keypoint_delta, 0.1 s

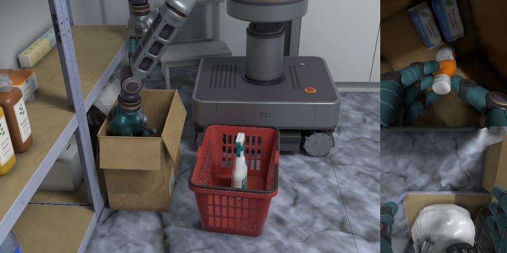R -237 770 1923, 0 100 0, -11 0 -99, 202, tips 0 -119 232, 37 116 235, 0 116 235, -37 116 235. L -293 955 1437, -19 97 14, -48 4 -88, 33, tips 0 29 231, 37 -21 233, 0 -32 236, -37 -22 233. Camera 1135, -2 50 86, 100 4 0

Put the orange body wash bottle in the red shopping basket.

R500500500500500500500500500i500500500m500500500r500500500 L499479499508499514494500488t500492497i500500500m500512497r500500500
